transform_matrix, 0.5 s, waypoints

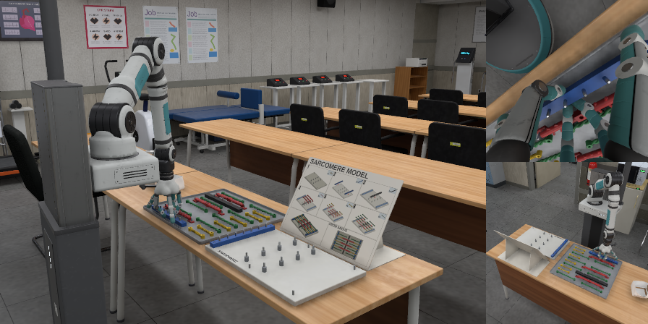R 334 280 739, 0 0 -100, 100 8 0, 18, tips 0 -17 146, 107 -35 134, 9 15 145, -9 15 145, -107 -35 134. Base. Camera -332 -1441 1404, 50 83 -24, 86 -51 -1
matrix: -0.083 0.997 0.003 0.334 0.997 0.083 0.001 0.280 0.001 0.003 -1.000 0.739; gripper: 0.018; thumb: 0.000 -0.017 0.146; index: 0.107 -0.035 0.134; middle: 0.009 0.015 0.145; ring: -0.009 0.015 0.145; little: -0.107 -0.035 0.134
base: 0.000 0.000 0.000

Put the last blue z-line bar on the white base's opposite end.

matrix: -0.092 0.996 0.003 0.335 0.996 0.092 0.000 0.274 0.000 0.003 -1.000 0.777; gripper: 0.004; thumb: 0.000 0.008 0.128; index: 0.096 -0.031 0.142; middle: -0.003 -0.006 0.131; ring: 0.002 -0.004 0.132; little: -0.097 -0.031 0.141
